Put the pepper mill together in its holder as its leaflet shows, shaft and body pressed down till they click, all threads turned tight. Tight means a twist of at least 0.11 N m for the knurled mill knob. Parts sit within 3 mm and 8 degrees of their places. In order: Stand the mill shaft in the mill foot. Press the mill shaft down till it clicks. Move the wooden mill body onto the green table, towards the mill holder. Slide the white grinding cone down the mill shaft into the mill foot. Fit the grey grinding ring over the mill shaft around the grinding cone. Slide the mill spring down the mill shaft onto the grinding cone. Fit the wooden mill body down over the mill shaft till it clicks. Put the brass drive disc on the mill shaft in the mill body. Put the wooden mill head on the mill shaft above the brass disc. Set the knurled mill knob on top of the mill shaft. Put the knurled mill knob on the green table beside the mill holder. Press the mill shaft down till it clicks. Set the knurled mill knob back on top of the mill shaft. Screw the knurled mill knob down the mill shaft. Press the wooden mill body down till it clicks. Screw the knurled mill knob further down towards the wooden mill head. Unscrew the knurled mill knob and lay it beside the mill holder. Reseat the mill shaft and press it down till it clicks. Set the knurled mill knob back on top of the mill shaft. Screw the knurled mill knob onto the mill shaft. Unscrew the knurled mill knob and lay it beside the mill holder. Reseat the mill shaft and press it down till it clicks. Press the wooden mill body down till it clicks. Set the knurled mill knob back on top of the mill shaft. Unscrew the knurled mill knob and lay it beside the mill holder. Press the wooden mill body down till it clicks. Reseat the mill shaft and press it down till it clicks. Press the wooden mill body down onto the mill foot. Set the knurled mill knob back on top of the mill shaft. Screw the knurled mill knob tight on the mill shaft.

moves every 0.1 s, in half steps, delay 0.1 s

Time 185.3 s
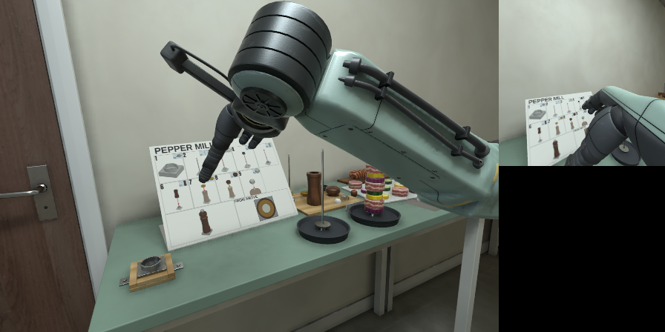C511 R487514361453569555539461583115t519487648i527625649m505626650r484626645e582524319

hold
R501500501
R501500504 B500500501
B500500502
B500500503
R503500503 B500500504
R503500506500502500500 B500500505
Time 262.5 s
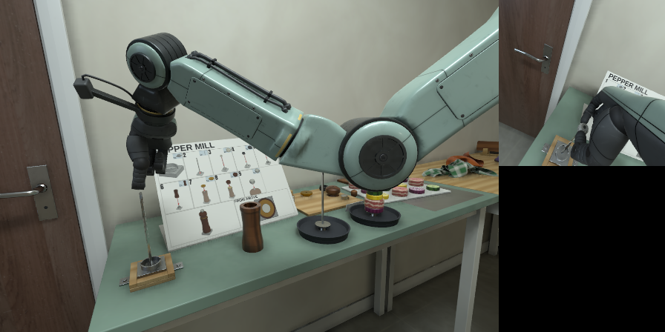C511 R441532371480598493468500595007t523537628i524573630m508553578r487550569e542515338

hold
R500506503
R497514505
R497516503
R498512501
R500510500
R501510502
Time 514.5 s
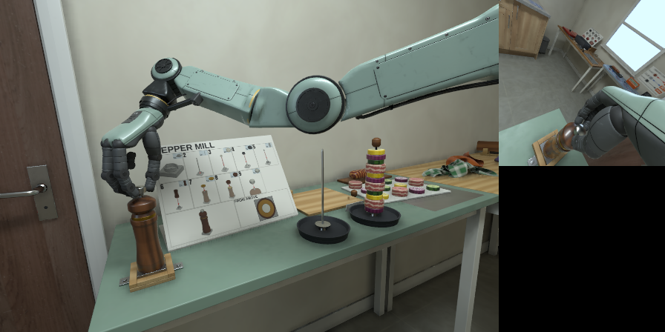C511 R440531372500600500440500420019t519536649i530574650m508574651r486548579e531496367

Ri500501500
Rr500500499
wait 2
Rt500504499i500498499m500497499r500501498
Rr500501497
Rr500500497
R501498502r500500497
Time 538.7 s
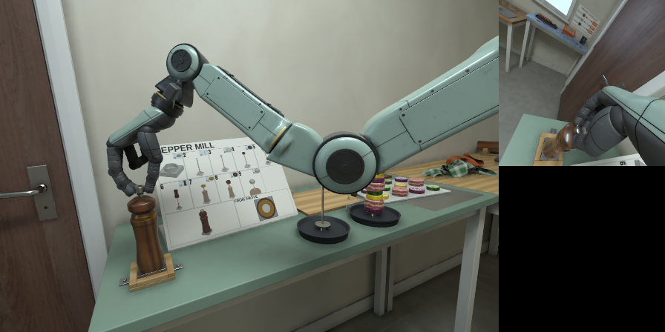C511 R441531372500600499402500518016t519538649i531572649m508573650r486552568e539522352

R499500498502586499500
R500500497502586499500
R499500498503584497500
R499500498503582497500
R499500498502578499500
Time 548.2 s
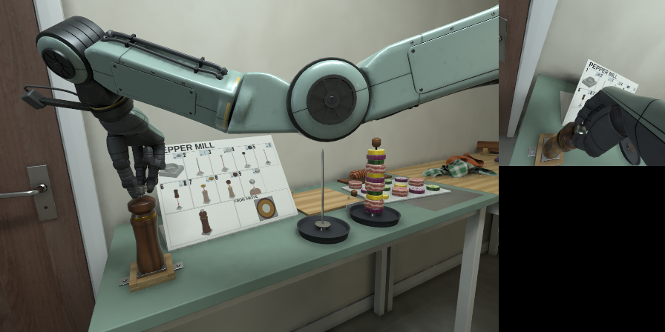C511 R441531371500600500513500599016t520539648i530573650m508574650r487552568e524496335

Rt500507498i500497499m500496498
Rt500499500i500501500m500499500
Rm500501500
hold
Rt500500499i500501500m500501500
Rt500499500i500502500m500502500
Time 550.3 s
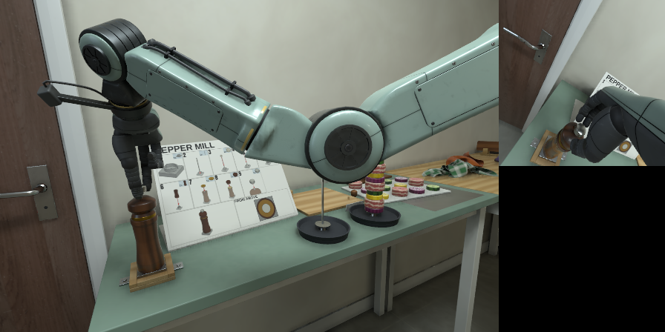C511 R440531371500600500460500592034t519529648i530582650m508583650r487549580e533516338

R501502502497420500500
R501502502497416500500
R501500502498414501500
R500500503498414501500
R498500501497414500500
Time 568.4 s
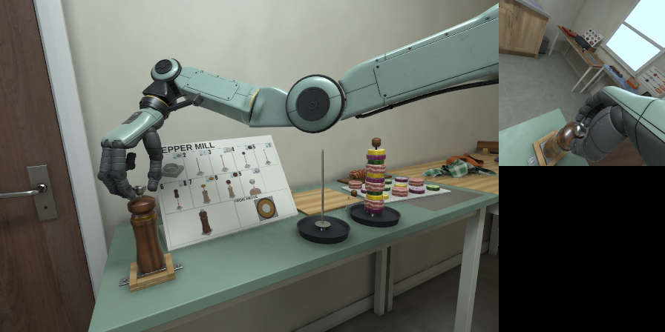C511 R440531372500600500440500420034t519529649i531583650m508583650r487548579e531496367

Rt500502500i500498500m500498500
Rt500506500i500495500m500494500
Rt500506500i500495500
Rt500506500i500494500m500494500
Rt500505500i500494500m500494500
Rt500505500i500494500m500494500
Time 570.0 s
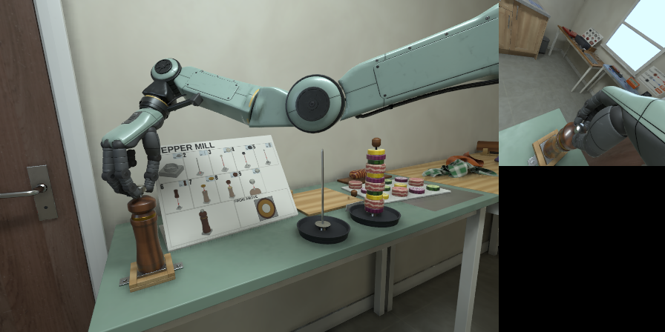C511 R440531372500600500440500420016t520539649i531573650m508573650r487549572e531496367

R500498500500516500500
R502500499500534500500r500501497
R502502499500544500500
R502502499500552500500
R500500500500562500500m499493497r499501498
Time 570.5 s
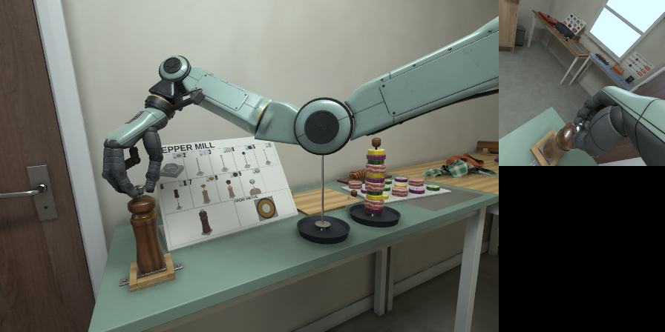C511 R441531372500600500417500444016t520539649i531573650m508573650r487550569e536509364

R502500499502568499500
R500500497502574499500
R500500497502580499500
R502500499502582499500
R499500498502584499500
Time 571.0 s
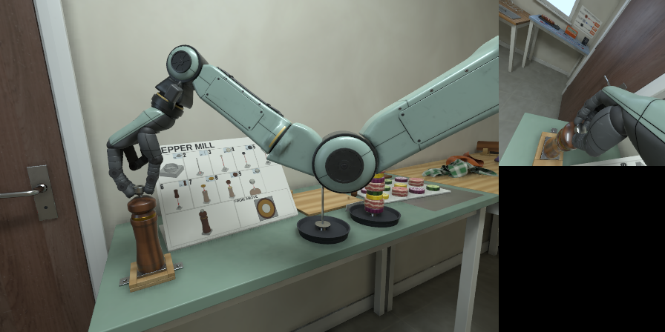C511 R441531372500600499401500515015t520539649i531573650m508573650r486551567e540522353

R499500498502586499500
R500500497502586499500
R500500497503586497500
R499500498503582497500
R499500498503578497500
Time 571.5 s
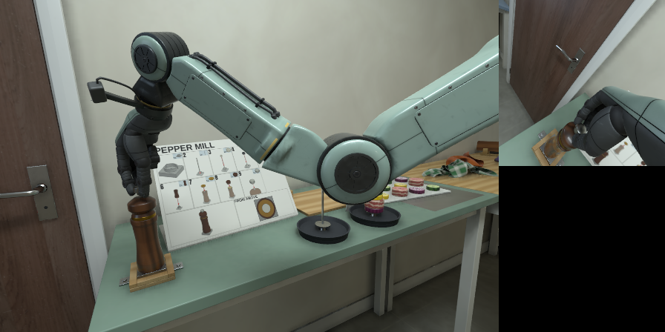C511 R441531372499600499444501583015t520539649i531573650m508573650r486551567e535519340

R499500498503574497500
R499500498502570499500
R500500497500560497500
R502500499500550497500
R500500500502542499500
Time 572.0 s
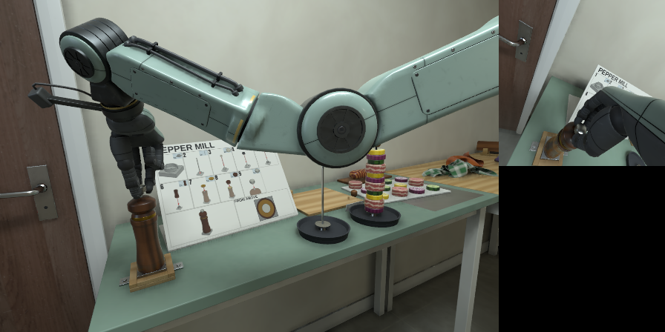C511 R440531371499600500502501600015t520539649i531573650m508573650r486551567e526502335

R500498500502524499500
hold
hold
Rt500514496
Rt500507498i499496499m500497499
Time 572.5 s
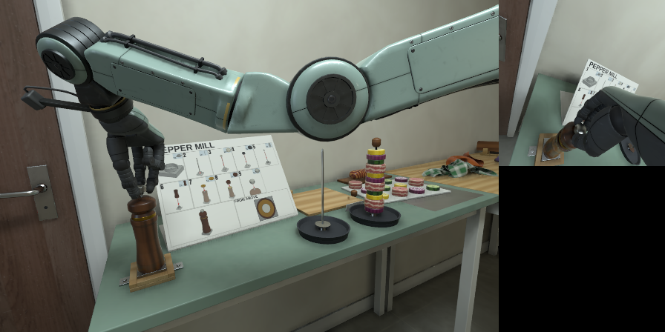C511 R440531371500600500513500599015t519539649i531573650m508573650r486551567e524496335

Rt501500500i500501500m500500501
Rt500499500m500501500
Ri500501500
Rt500499500i500501500m500501499
Ri500502500m500502500
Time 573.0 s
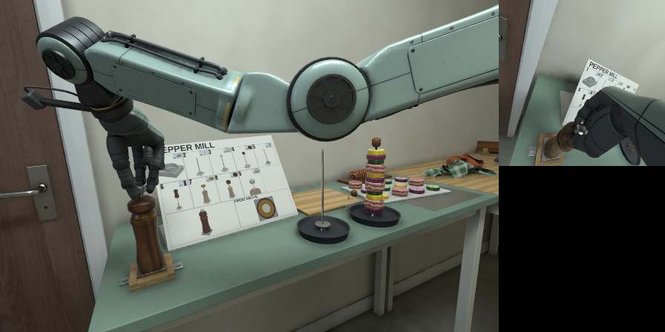C511 R440531371500600500513500599019t520536649i531575650m508575650r486551567e524496335

Rt500495500i500505500m500505500r500499501
Rt500493500i500507500m500508500r500498506
Rm500506500
Rr501499507
Ri499501500r501499507
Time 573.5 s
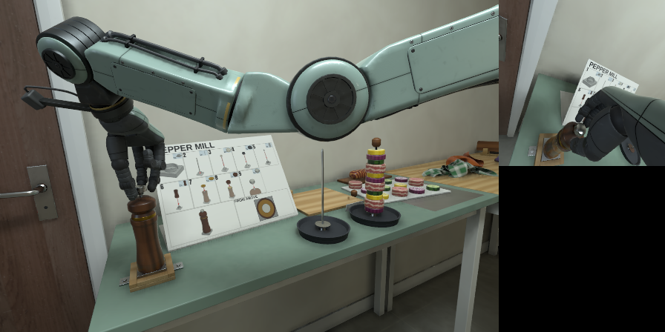C511 R440531371500600500513500599034t519530649i531582650m508583650r486549573e524496335

hold
Rr500500504
hold
R500500500500488500500
R500500500500466500500
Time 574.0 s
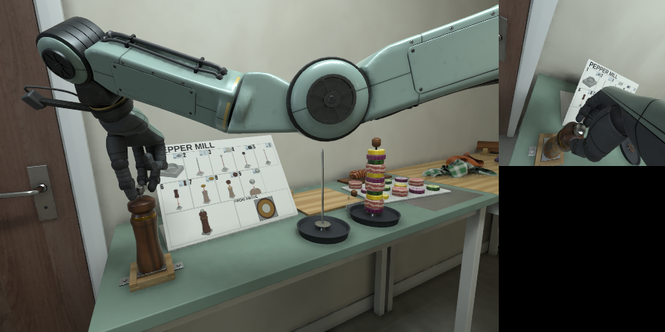C511 R440531371500600500509500600034t519529649i530583650m508583650r487549579e524498335

R501502502500454500500
R501502502500446500500
R501500502500436500500
R501500502498428501500
R501500502498424501500
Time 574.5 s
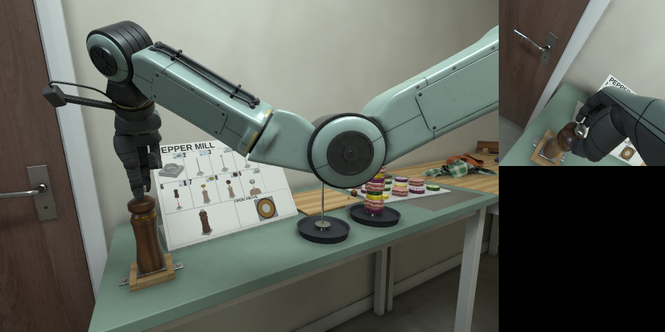C511 R440531371500600500454500589034t519529649i530583650m508583650r487549579e533516338

R501500502500420500500
R501500502500416500500
R500502500497414500500
R498500501497414500500
R500500503497414500500
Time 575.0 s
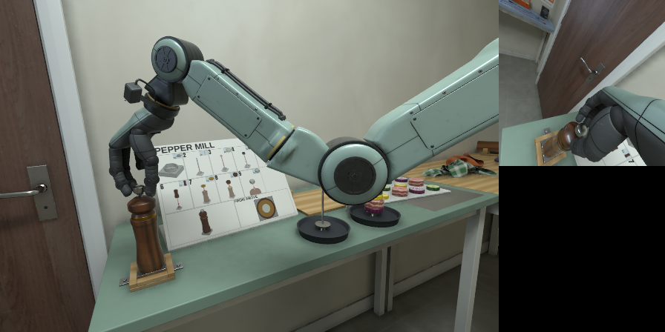C511 R441531371501600501404500527034t519529649i530583650m508583650r487549579e539523350

R501500502497416500500
R500500503496418501500
R498498501496422501500
R500498500497426500500
R500500500497432500500
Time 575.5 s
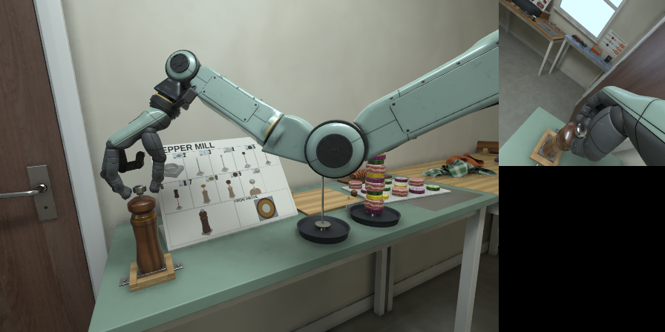C511 R440531372500600501412500452034t519529649i530583650m508583650r487549579e536512362

R500500500497442500500
R500498500497450500500
R500498500499460498500
R501498502500478500500
hold
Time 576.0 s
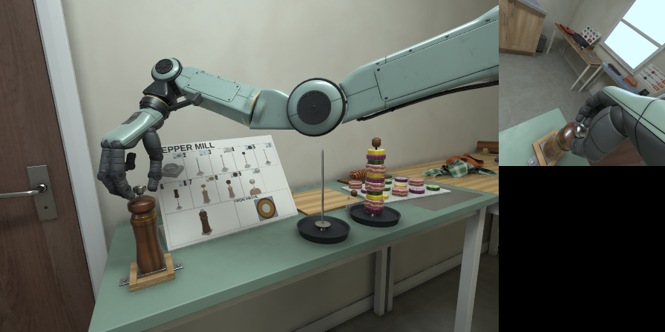C511 R440531372500600500440500420034t519529649i530583650m508583650r487549579e531496367

hold
Rt500502500i500498500m500499500
Rt500505500i500494500m500495500
Rt500506500i500493500m500494500
Rt500505500i500493500m500494500
Rt500505500i500493500m500494500
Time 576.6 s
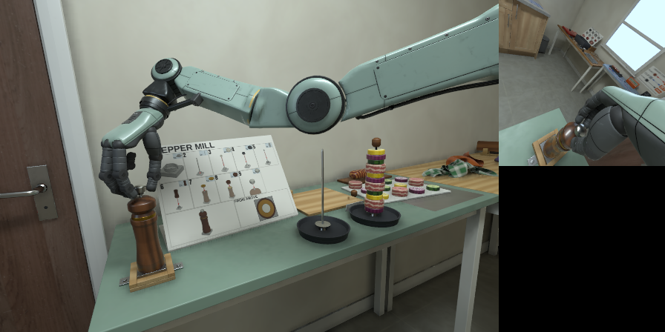C511 R440531372500600500440500420026t520533649i530578650m508579650r487549579e531496367

Rt500504500i500493500m500494500
Rt500502500m500494500
Rt500503499i500497499m500499499
Rt501510497i499495498m500497498r500500498
Rt501516495i499493497m500495497r500500496
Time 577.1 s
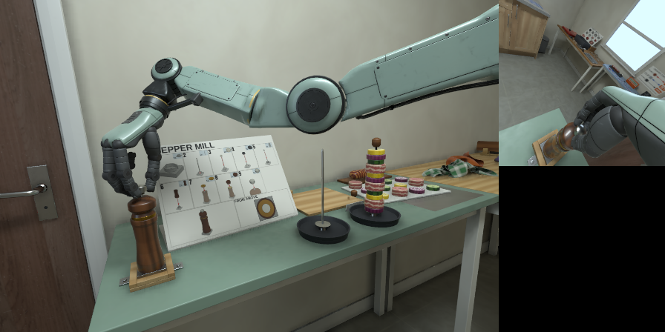C511 R440531372500600500440500420018t519535649i531571651m508573650r487549579e531496367

Rt502517495i499492497m500493497
Rt502517495i499491497m500492497r500500497
Ri498491497r500500497
Rr500500497
Rr500500497
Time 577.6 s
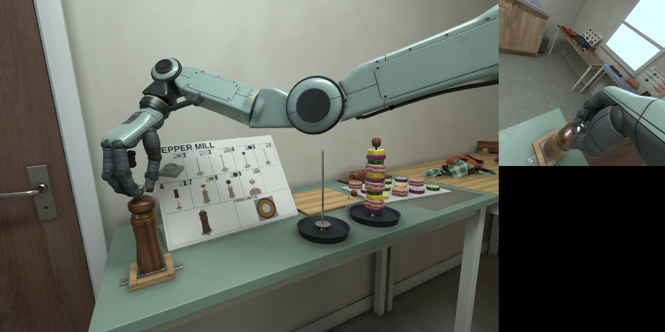C511 R440531372500600500439500420015t520538648i531571650m508573650r487549574e531496367

Rr500501497
R500500500500514500500
R500500500500534500500r500501497
R502500499500544500500
R502500499500550500500
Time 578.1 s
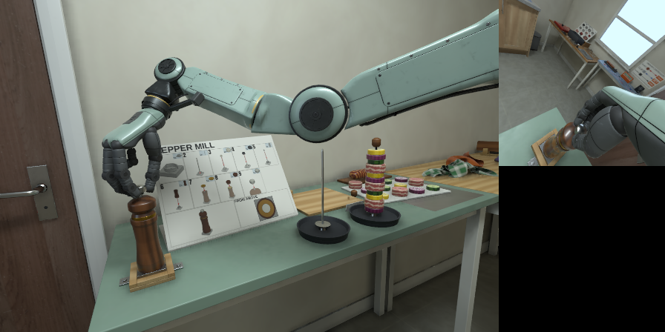C511 R440531372500600500430500429015t520537649i531571650m508573650r487550570e533502366

R500500500500560500500r500501498
R502500499500568500500
R500500497502574499500
R500500497502578499500
R500500497502582499500
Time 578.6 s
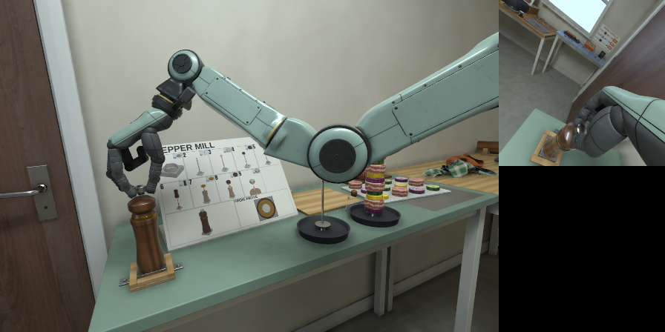C511 R441531372500600500402500481015t520537649i531571650m508573650r487551567e539519358

R499500498502584499500
R499500498502586499500
R502500499502586499500
R500500497502586499500
R499500498503584497500
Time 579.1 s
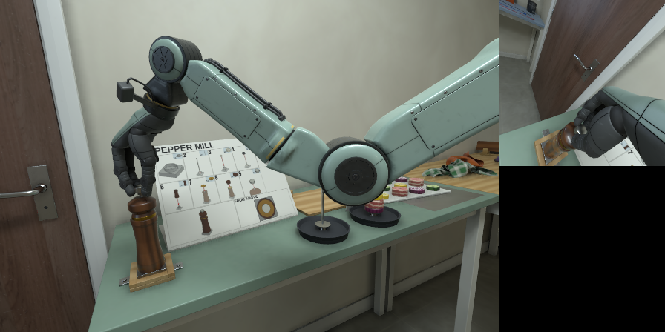C511 R441531372499600499419500559015t520538649i531571650m508573650r487551567e538523345

R499500498503578497500
R499500498502574499500
R499500498500570497500
R500500497502560496500
R502500499500552497500
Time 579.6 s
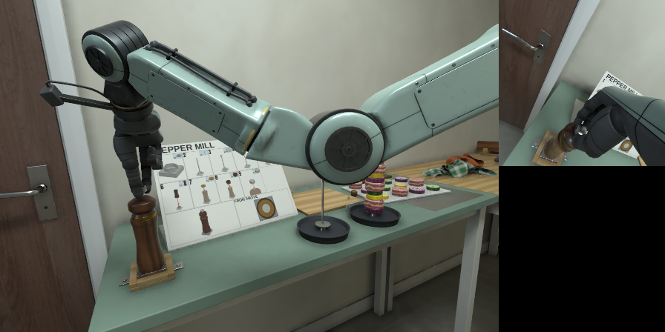C511 R440531371499600499487501599015t520538649i531571650m508573650r487551567e527506336

R502500499502544499500
R500500500502526499500
hold
hold
Rt502512497i499493498m500494498r500501500
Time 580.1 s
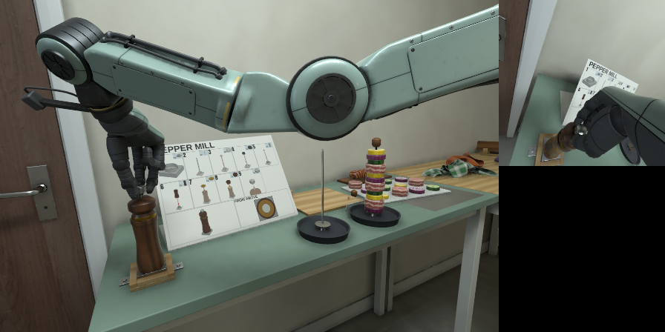C511 R440531371500600500513500599015t520538648i531571650m508573650r487551567e524496335

Rt501504499i500498499m500498499r500501500
Rt500499500i500501500m500501500r500499500
Rr500499500
Ri499501500m500501500
Rt500499500m500501500
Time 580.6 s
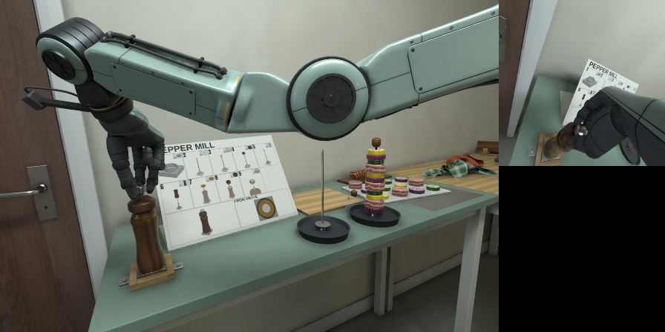C511 R441531371500600500513500599019t520536649i531573650m508574650r487551567e524496335

Rt500497500i500503500m500503500
Rt500493500i500509500m500508500r500499504
Rt500493500i500511500m500509500r500499506
Rt500496500i500507500m500506500r500497508
Rt499500500r500499507
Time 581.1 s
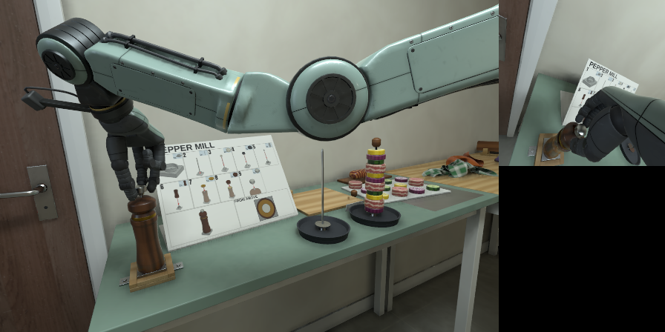C511 R440531371500600500513500599036t520529649i531583650m508583650r487549573e524496335

Rt500501500r500499506
Ri500499500
Rr500500502
R500500500500496500500
R500500500500478500500
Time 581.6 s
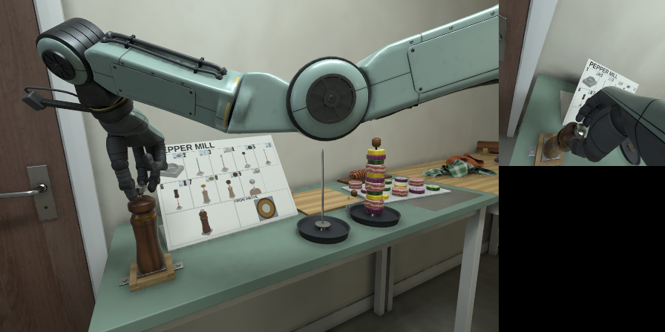C511 R440531371500600500512500599034t520530649i531583650m508583650r487548579e524497335

R500500500500460500500
R501500502500452500500
R501500502500444500500
R500502500498432501500
R503502500498426501500
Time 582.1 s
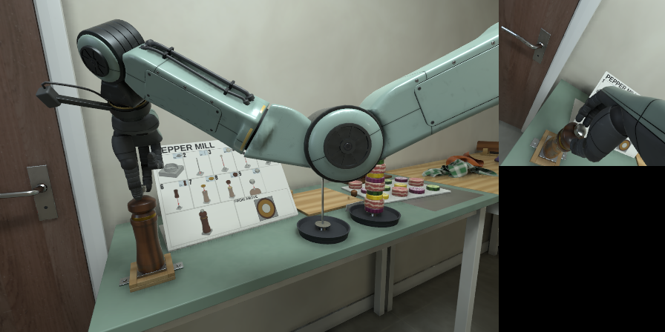C511 R440531371500600500462500592034t520530649i531583650m508583650r487548579e532514337

R503500503500422500500
R500500503500418500500
R498500501498416501500
R500500500497414500500
R501500502497414500500
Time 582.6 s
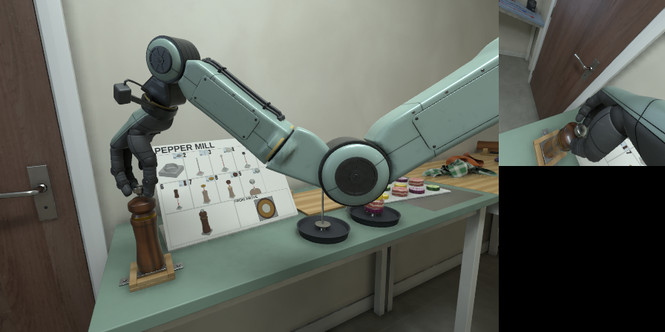C511 R441531371501600501407500537034t520530649i531583650m508583650r487548579e539523348

R500500503496414501500
R500500503496416501500
R500498503498420501500
R500500503497424500500
R500498500497428500500
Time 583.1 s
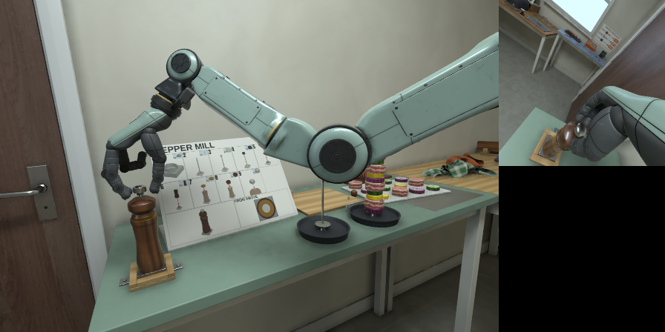C511 R441531372500600502406500466034t520530649i531583650m508583650r487548579e538517359

R500498500497436500500
R500500500497446500500
R500498500497452500500
R500498500499466498500
hold
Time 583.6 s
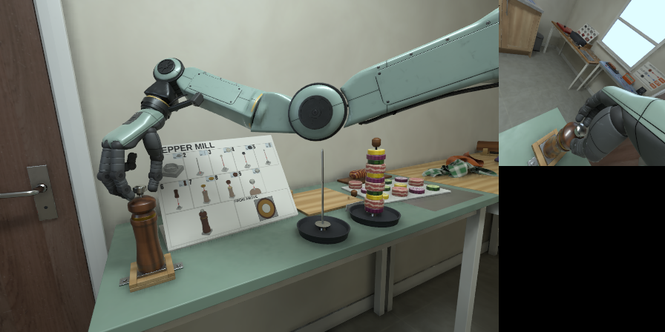C511 R440531372500600500438500422034t520530649i531583650m508583650r487548579e532499366

R502500499500498500500
hold
hold
Ri500498500m500499500
Rt500504500i500494500m500495500
Rt500505500i500493500m500494500
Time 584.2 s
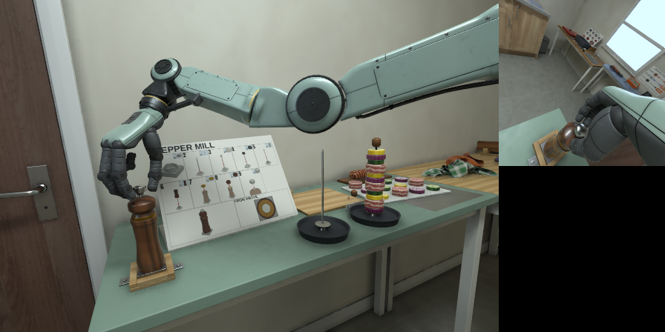C511 R441531372500600500440500420032t520530649i531580651m508582650r487548579e531496367

Rt500505500i500493500m500494500
Rt500504500i500493500m500494500
Rt500504500i500493500m500494500
Rt500504500i500493499m500494499
Rt500499500i500498499m500494499
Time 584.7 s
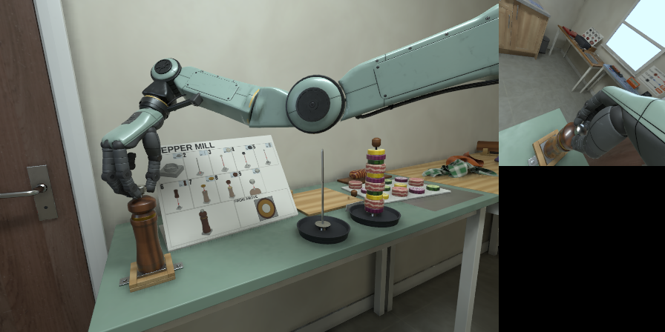C511 R441531372500600500440500420018t520535649i531572651m508573650r487548579e531496367

Rt500505499i499496499m500498499
Rt501512497i499494498m499496498r500501497
Rt501517496i498492498m499496498r500500496
Rt501513497i499494498
Rr500500497
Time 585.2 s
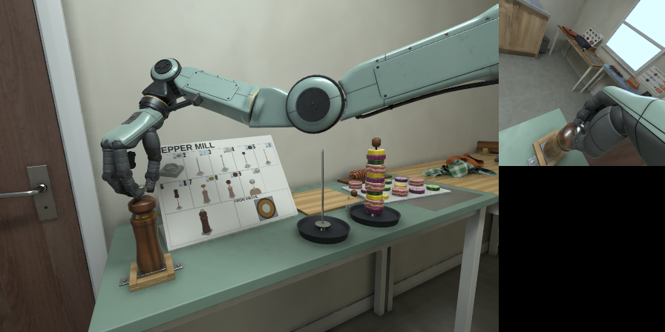C511 R441531372500600500440500420016t519536649i531570651m508572650r487549576e531496367

Ri499493498r500500497
Rr500500497
Rr500501497
R500500500500512500500r500501497
R500500500500532500500
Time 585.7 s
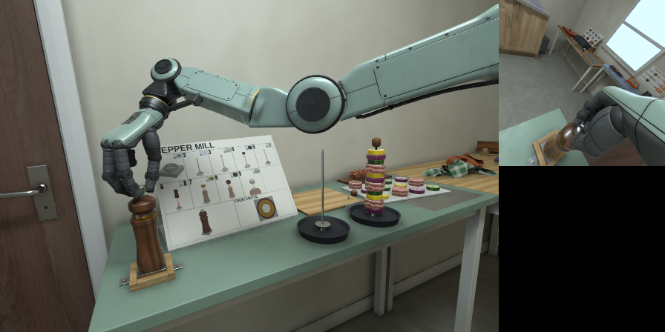C511 R440531372500600500439500421016t519536649i531570651m508572650r487549572e531496367

R500500500500544500500r500501497
R501500502500550500500t502514496i498492497m500494497
R500500500500560500500t502516495i498491497r500501498
R502500499500568500500r500502499
R502500499502572499500
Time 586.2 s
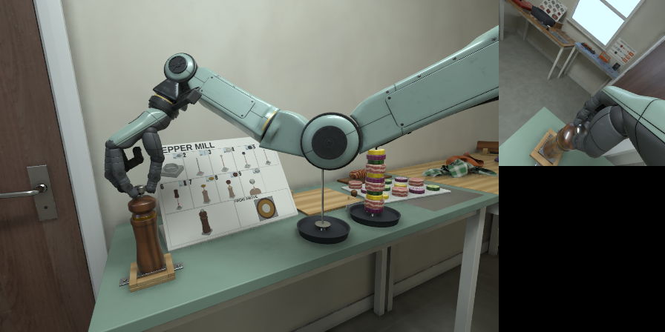C511 R440531372500600499409500459015t519537649i531570651m508572650r487551568e537512362

R500500500502578499500
R500500497502582499500
R500500497502584499500
R499500498502586499500
R499500498502586499500
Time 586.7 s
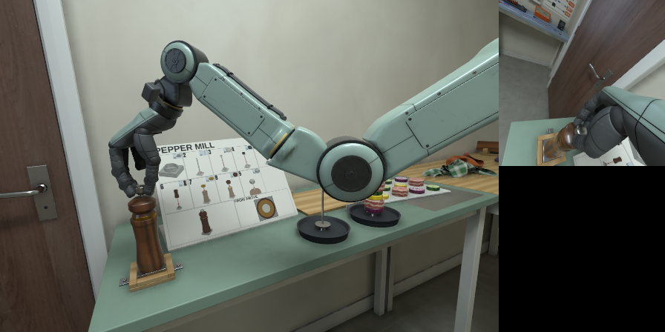C511 R441531372500600498410500543015t519537649i531570651m508572650r487552568e539523348

R500500497503584497500
R500500497503584497500
R499500498503580497500
R499500498503574497500
R499500498502570496500
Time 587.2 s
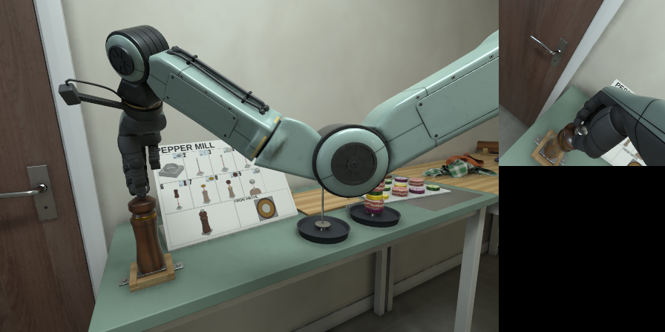C511 R440531372499600499467500594015t519537649i531570651m508572650r487552568e531514337

R500500497500562497500
R502500499502552499500
R502500499502544499500
R502500499500528497500
hold
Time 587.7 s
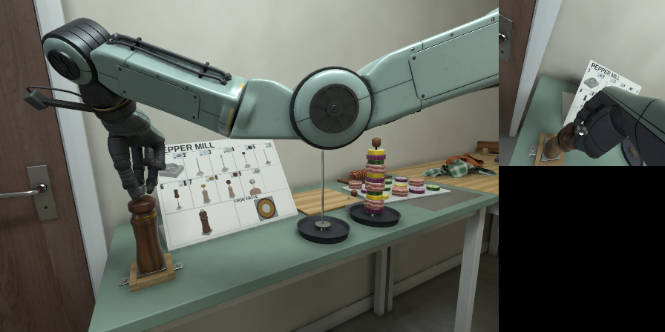C511 R441531371500600500513500599015t519537649i531570651m508572650r487552568e524497335

R500500500
hold
Rt502512497i498492497m500495498
Rt501505499i499497499m500498499
Rt500499500i500501500m500501500
hold
Ri500501500m500501500
Rt500499500i500501500m500501500
Rt500498500i500503500m500503500
Rt500494500i500508500m500507500r500499503
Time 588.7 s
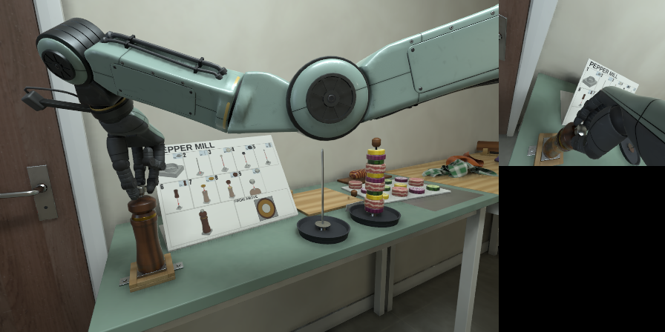C511 R441531371500600500513500599020t519535649i531573651m508574650r487552568e524496335

Rt500492500i499511499m500508500r500498506
Rt500495500i499508499r500499506
Rt500499500r500499506
Rt500502500r500499506
Rr500498505
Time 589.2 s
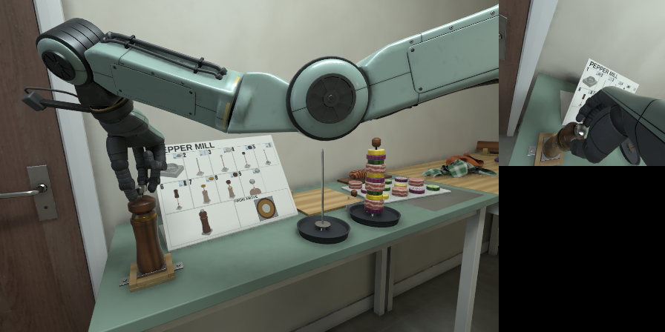C511 R441532371501600500513500599036t519528649i530583650m508582650r487550575e524496335

hold
R500500500500498500500
R500500500500482500500i500499500r500500501
R500500500500462500500
R501500502498452501500
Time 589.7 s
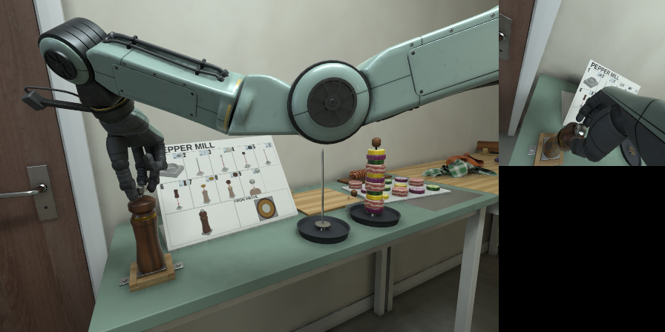C511 R440531371501600500507500600034t519530649i530583650m508583650r487549579e525499335

R501500502498442501500
R500500500500432500500
R500500500501428502500
R501500502498422501500
R501502502498418501500
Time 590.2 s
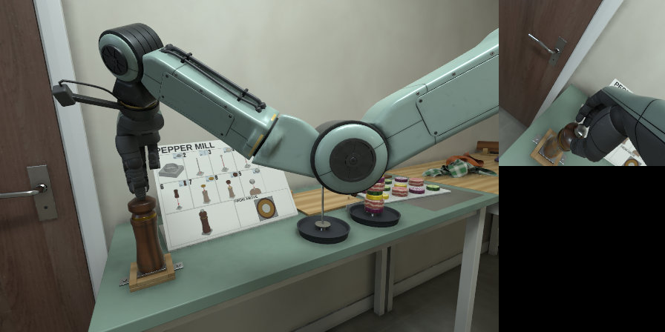C511 R440531371500600500443500582034t519530649i530582650m508583650r487549580e535520341

R500500503498416501500
R501500502498414501500
R501500502498414501500
R500502503497414500500
R500500503497416500500
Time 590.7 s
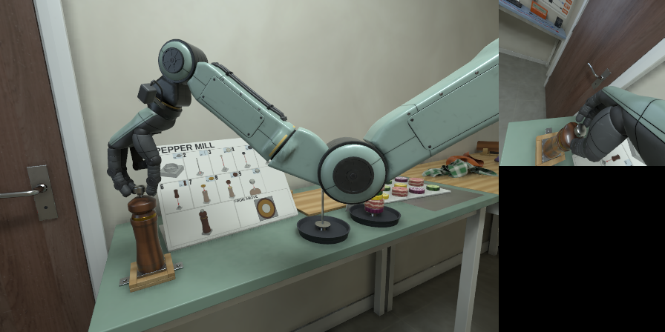C511 R441531371500600501401500514034t519530649i530582650m508583650r487549580e539522353

R500500503497420500500
R498500501497424500500
R498498501497428500500
R500498500497436500500
R501498502497446500500
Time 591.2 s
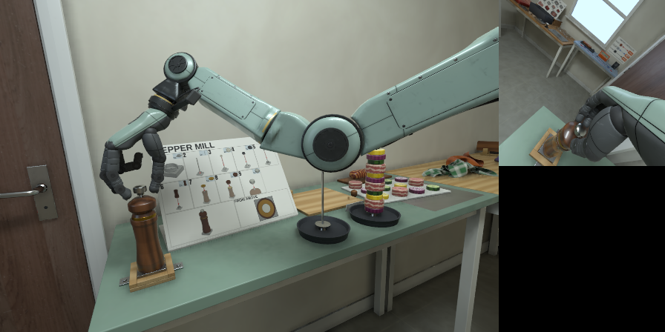C511 R440532372500600501414500449034t519530649i530582650m508583650r487549580e536511363

R500498500497450500500
R500498500499464498500
R502500499500484500500
R502500499
hold
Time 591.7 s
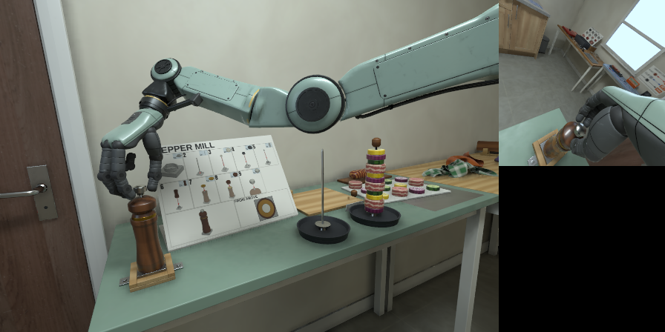C511 R440532372500600500440500420034t519530649i530582650m508583650r487549580e531496367

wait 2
Rt500502500i500499500m500498500
Rt500505500i500496500m500495500
Rt500505500i500496500m500495500
Rt500505500i500495500m500495500
Rt500504500i500495500m500495500
